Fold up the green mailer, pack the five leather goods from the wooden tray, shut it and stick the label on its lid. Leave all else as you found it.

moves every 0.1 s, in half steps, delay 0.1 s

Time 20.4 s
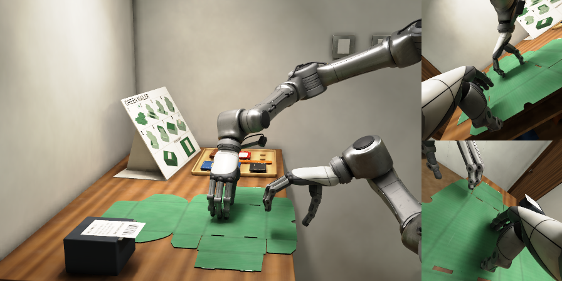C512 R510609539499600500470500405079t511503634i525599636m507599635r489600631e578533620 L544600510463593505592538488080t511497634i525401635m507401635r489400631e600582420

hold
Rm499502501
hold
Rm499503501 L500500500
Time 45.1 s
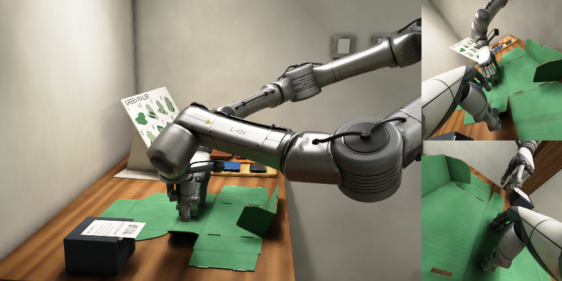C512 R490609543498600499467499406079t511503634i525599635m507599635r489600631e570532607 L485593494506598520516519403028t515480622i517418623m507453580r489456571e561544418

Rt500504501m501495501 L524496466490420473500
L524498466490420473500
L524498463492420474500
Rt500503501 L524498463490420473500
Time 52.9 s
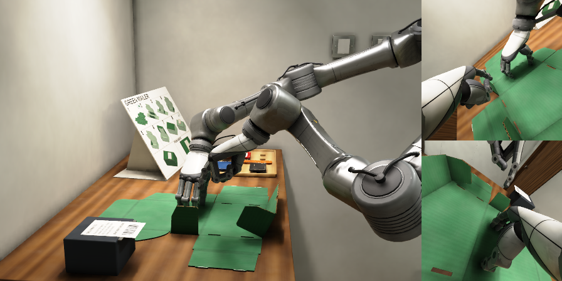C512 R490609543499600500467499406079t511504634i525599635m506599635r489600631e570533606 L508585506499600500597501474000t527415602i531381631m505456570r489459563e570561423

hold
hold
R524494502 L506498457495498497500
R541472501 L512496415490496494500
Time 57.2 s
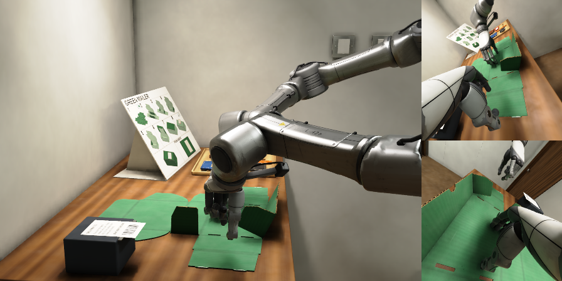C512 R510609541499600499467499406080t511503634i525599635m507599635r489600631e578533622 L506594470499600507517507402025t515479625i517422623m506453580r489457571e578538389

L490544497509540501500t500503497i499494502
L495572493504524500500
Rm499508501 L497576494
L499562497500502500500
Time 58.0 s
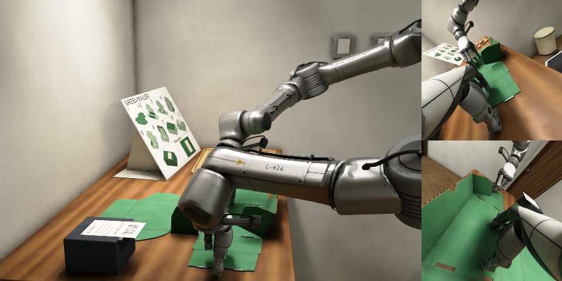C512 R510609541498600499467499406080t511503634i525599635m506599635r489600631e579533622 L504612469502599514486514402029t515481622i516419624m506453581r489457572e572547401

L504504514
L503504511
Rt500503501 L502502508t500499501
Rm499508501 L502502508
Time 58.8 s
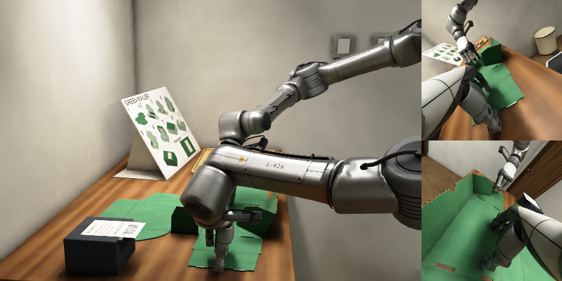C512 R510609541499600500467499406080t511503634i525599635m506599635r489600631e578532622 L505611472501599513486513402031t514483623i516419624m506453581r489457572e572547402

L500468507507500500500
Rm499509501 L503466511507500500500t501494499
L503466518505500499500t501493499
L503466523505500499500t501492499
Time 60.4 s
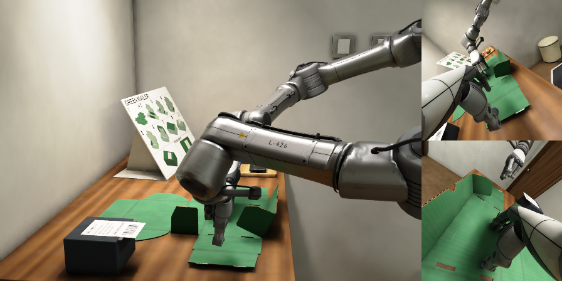C512 R510609541499600500467499406079t511503634i525599635m507599635r489600631e578532622 L504595470503598522486522403028t515480622i516419624m506453581r489457572e573542397

L518494473493436480500
Rt500501500 L524494466491422476500
L526494467491420476500
L525494468492420474500
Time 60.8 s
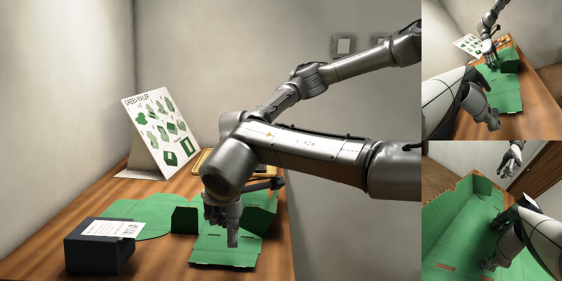C512 R510609541498600499467499406080t511503634i525599635m506599636r489600631e579533622 L508594465508598519527516405028t515480622i516419624m506453581r489457572e582538386

L525494468492420474500
L524492470492420474500
L524492470491420476500
Rm499510501 L523494467489420475500
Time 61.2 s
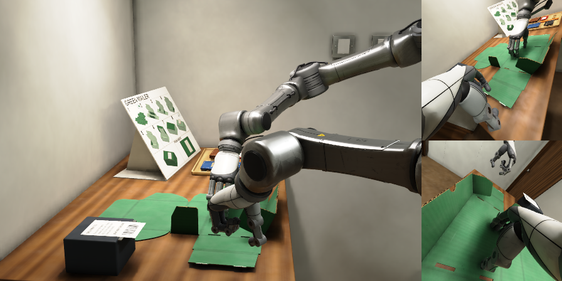C512 R510609541498600499467498406080t511503634i525599635m506599636r489600631e579533622 L513593457516597519577500437028t515480622i516419624m506453581r489457572e592534376

L522496469491424476500
L514498480495452485500
L504498493496482495500
hold
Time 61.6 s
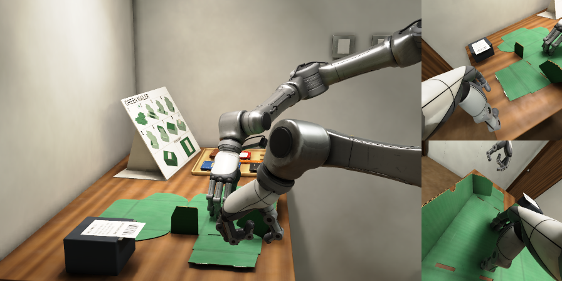C512 R510609541498600499467498406080t511503634i525599635m506599636r489600631e579533622 L518592451520595523597484482028t515480622i516419624m506453581r489457572e598536374

hold
Li500499500
Rm499510500 Lt501492503i500489503m500500506r500500501
Lt505467504i502464502m499491532r499499519
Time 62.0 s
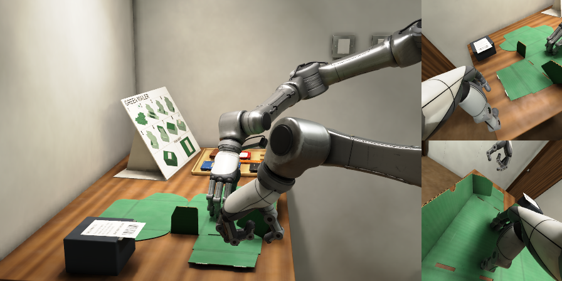C512 R510609541498600499467498406080t511503634i525599635m506599636r489600631e579533622 L518592451520595522597483483028t515480622i516418624m506453581r489457572e597537374

Lt510441496i506444492m497445554r497475549
Rt500501501m500509501 Lt513431479i508448483m498397531r493421550
L501500503t510451477i509470484m500401495r493393511
Rm500508501 Li507489491r495419482
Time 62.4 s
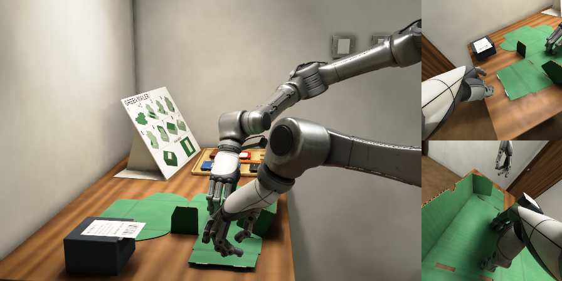C512 R510609541499600500467499406081t511503634i525599635m506601635r489600631e578532622 L518592451520595522597483483033t526413616i523355614m504372635r484402631e597537374

Lt502490491i504493493m501483487r499475487
Rt500501500 Lt501497496i502500500m500501501r500499499
Lt500503499i502510510m500547521r502531517
Rm500507501 Lt498510501i502526520m500601503r505583508
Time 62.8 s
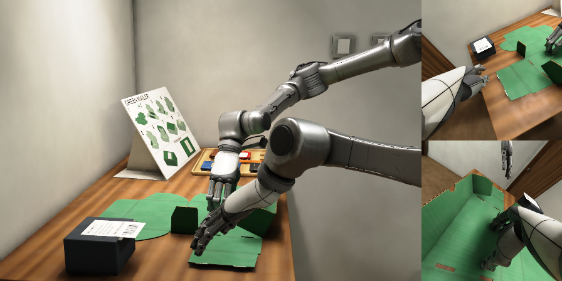C512 R510609541499600500467499406081t511503634i525599635m506601635r489600631e578532621 L518592451520595522597483483034t530397603i529349609m505344619r482354615e597537375

Lt497515500i502529519m501604452r507602464
Lt498511498m501559434r506569438
Lt499505497m501513456r502520448
Rm500506501 Lt499503499i500503502m500500487
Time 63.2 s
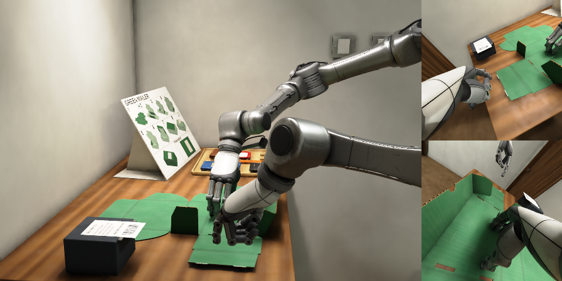C512 R510609541499600500467499406081t511503634i525599635m506601635r489600631e578532622 L518592451520595522597483483000t528411601i531379630m506457577r489461576e597537375

Rt500501499 Lt500502499m500500495r500499493
L500504500503500499500t499503502m500500497
L501524503513498498500t500502501
Rm500505502 L500544507524496495500t500502502
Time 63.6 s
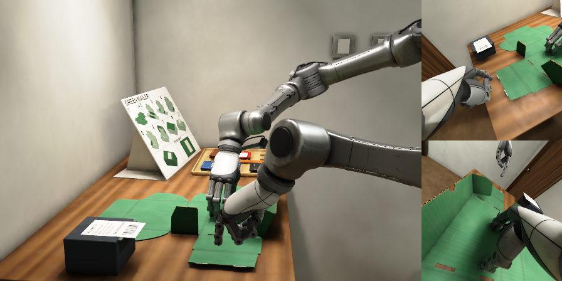C512 R510609541499600499467499406081t511502633i525599635m506601635r489600631e578533622 L518593451521595524597483483000t528413601i531381631m505457570r489460564e598537374

L500554507528496495500
L499556506528496495500
Rt500501501m500504502 L500556507526496494500
L502550508523494497500
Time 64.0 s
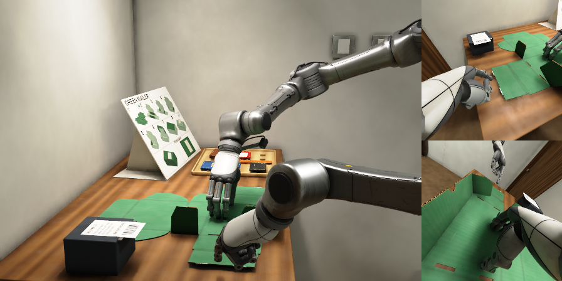C512 R510609541498600499467498406081t511502633i525599635m506601635r489600631e579533622 L518604454524587543597483482000t527414601i531381631m505457570r489460564e602543376

Rt500502501 L504532514517496498500
L505514519513498498500
R503520502502500497500 L504504521508498498500
L505498519507498500500
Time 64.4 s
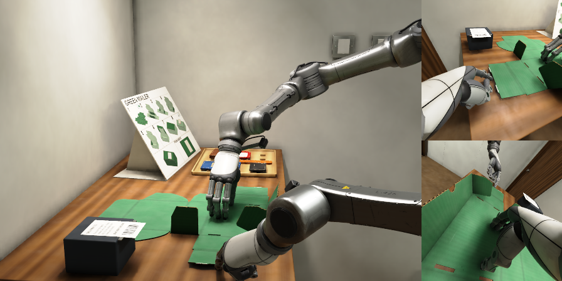C512 R510609541498600499467499406081t511502634i525599635m506600636r489600631e579533622 L518610457524581554597483482000t527414601i531381631m505457570r489460564e604549377

L504494516i500499499
Rt501503500 L503492515503500499500i502499499
Rt501504500 L502488513i503500500
Rm500505501 L500486507i502501500
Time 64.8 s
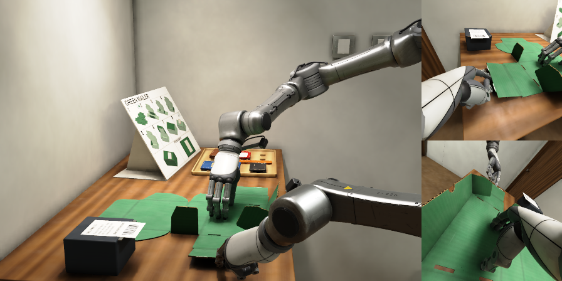C512 R509609541498600499466498406081t511501634i525599635m507599636r489600631e578533622 L519609460524579557597483483000t527414601i530380631m505457570r489460564e605550378

L501490503
hold
Rt501504501 Li501501500
hold
Rt501505501 L501498503i501501501
Rm500504501 L501492505501500505500i501502501
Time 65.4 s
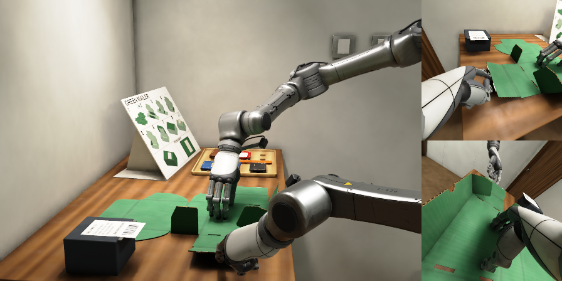C512 R509609541499600499466499406081t511502634i525599635m507600635r489600631e578533621 L519607460524579557597483483000t527414601i531381630m505457570r489460564e605549378

Rt501505500 L503482511506502510500i501502501
L504476509510506515500
L502474508512510516500
Rt501506500 L502472517510514515500
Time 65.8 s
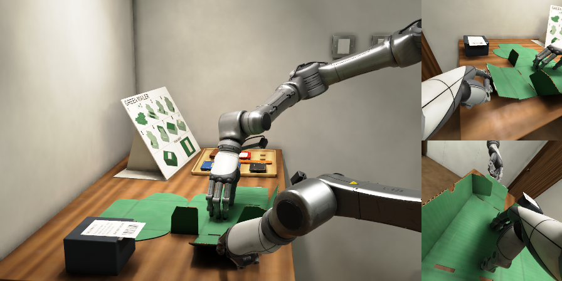C512 R509609541499600499466499406081t511502634i525599635m507600635r489600631e578533621 L519604462520578559598490481000t527414601i532382631m505457570r489460564e607550377

L504468530506514513500
Rt501506501 L504458541499512509500i499500500
R505518503 L507450548493510505500i500499500
L508448551488510505500
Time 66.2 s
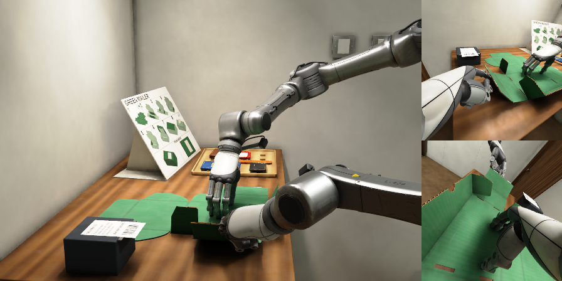C512 R509609541499600499466499406081t511502633i525599635m507600635r489600631e578533622 L520597467518577561596500471000t527414601i531382631m505457570r489460564e605548376

Rt501506501 L508452555485510505500
Rm500503502 L508460558486506504500
Rm500502502 L512470560489504503500
L513478558491502504500i501499499
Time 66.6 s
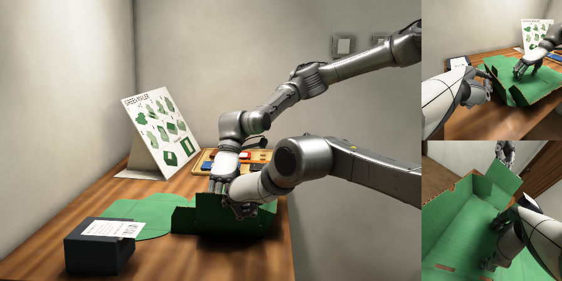C512 R510609541499600499466499406081t511503634i525599635m507600635r489600631e578533622 L521587478518583552594500466000t527414601i531381631m505457570r489460564e599549380

L509484544491502504500
L497492494492504502500i501500500
L486498441491508504500i501501500
Rt501506500m500501501 L478500409488514505500
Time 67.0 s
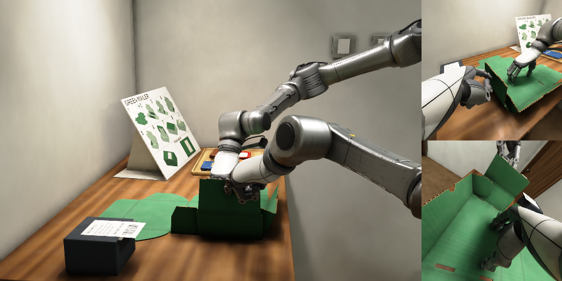C512 R510609541499600499466499406080t511503634i525599635m507601635r489600631e578533622 L522584484517587546594500465000t527414601i531381631m505457570r489460564e594550384

L478500402484518507500
L474492404481526510500
Rm500501501 L471480414477534512500
Rm500500501 L472452436474536517500i499500500
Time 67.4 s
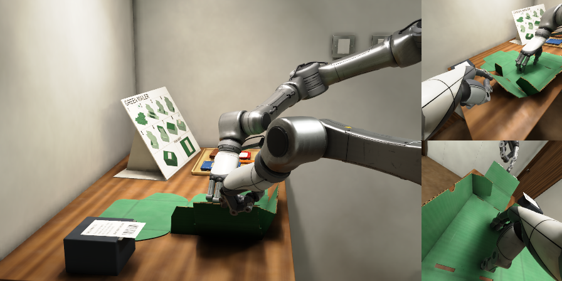C512 R510609541499600499466499406081t511503634i525599635m507600635r489600631e579533622 L518584464518593533588500452000t527414601i532382631m505457570r489460564e596534374

L478432458473534519500
L489450480481522512500
L499480495493508505500
hold
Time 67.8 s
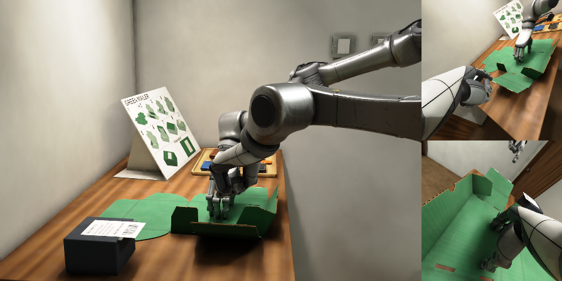C512 R510609541499600499466499406081t511502634i525599635m507600635r489600631e578533622 L513574452512598513574500433000t527414601i531382631m505457570r489460564e592520371

Rm500499502
Rt501507501 L499500502
hold
Lt499502503i500500501
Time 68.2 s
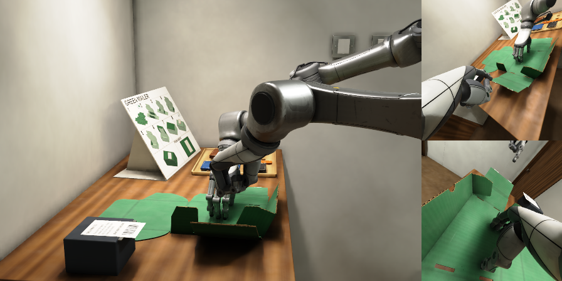C512 R510609541499600499467499406081t511502634i525599635m507600635r489600631e578533622 L513573452511599513574500433000t527414601i531382631m505457570r489460564e593520371

Lt496515516i498501502m500504509r500502505
Lt489550533i496504503m500489542r500501529
Rm500499501 Lt485578530i495506503m501455561r499478558
Lt487570515i496505502m501431550r498441558
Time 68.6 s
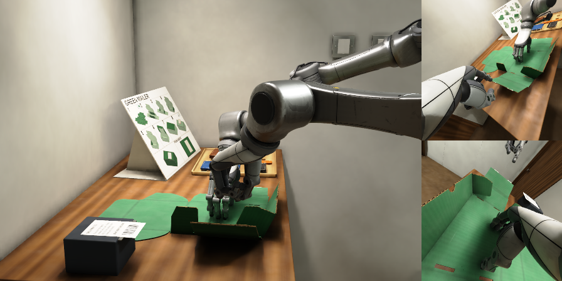C512 R510609541499600499466499406081t511503634i525599635m507600635r489600631e578533622 L513573452511599513574500433010t520446629i528384633m505456600r489464585e593520371

Lt492547498m501444520r499436534
Lt497523495m500472502r501458508
Rm500498502 Lm500491499r501481499
Lm500496500r501488499
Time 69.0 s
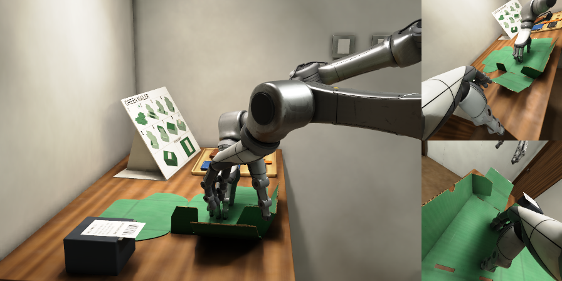C512 R510609541499600499466499406081t511502634i525599635m507600635r489600631e578533622 L513573452511599513574500433103t509508633i525387635m506390635r488397632e593520371

Lt500501500
hold
Rm500498501
R505496503t501508501 L497502526499510502500t501493501i500506501m500504500r500503500
R505454503 L488508565497528505500t502490501i500510501m500508500r500507500
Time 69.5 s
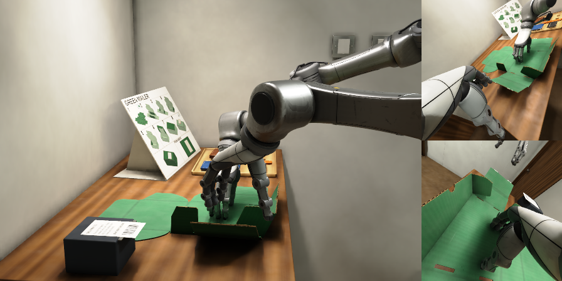C512 R509609541498600499467499406081t511502634i525599635m507600636r489600631e578533622 L513573452511599513574500433104t509510633i525387635m506387635r489387632e593520371

R503412502501502498500t500499500m500499500 L483510594495542509500i500511500m500510500r500509500
R510392506500506500500t499495499m500501499 L484508604497546510500i500504500m500505500r500509500
R531410513500518500500t499494499 L487508603497546510500t501496500i500503500m500505500r500504500
R559446522500538500500 L488510601497546510500t500496500i500502500m500502500r500503500
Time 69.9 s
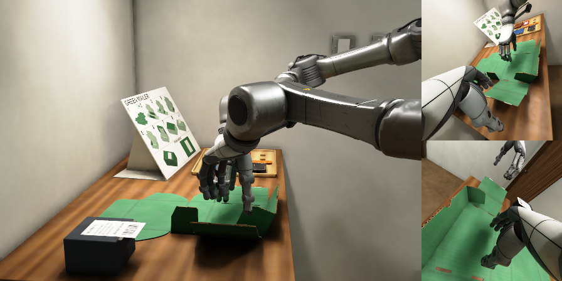C512 R510594541499600500464500407076t511507634i525599635m506598636r489600631e579525627 L509576469509599508554501416086t510500634i525399635m506397635r489397632e580526382

R576476528500552500500 L485510602497546510500t500485500i500509500m500505500
R583492529498556499500 L484510604496544511500t500499500i500501500m500502500
R583500529498556499500 L485516602497542510500i500498500
R583504529500558500500 L490522598496538507500
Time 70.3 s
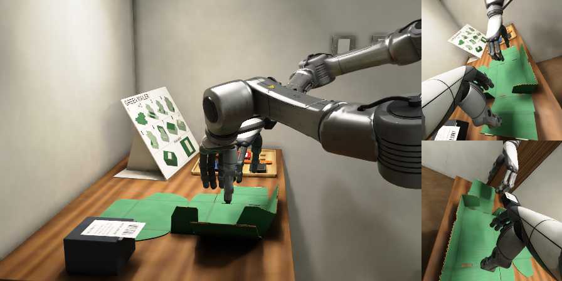C512 R524586547499600500435499424079t511503634i525599635m506599635r489600631e591527639 L505579491504600502521501402072t512491634i525405636m506401635r489400632e565531400

R583502529500558500500 L497532593498528508500
R583502529500558500500 L507546585500514504500t500501500
R584502527500558500500 L513560574501504503500
R582502526500556500500e543550497 L513572565
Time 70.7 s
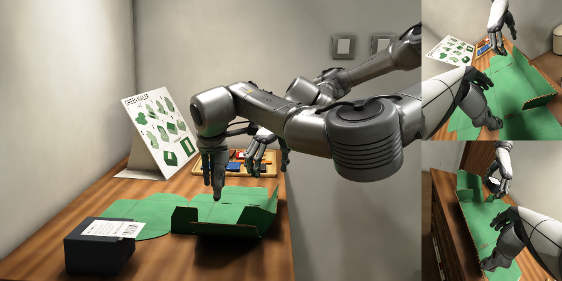C512 R542587554499600499409498458079t511503634i525599635m506599635r489600631e606540644 L503586511501600499500499400079t511496634i525401636m506401635r489400632e556535418

R572502523502550501500e532544493 L512572544
R556504519503538499500 L507560520
R544506512501530498500e525548480 L502548504
R537504503501526498500e556608442 L503544499
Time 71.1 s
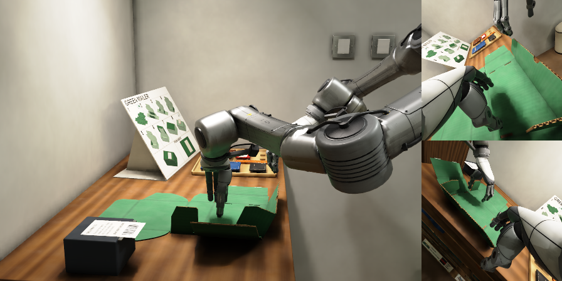C512 R556587559497600499400497493079t511503634i525599635m506599635r489600631e614550644 L505601521500600499500499400080t511497634i525401636m506401635r489400632e556543428

R536518509503526499500e606662397 L503542499
R536556518504526498500e617630413 L503538499
R524586518504520498500e588562459 L503528499
R493594512503510499500e547522490 L502520497
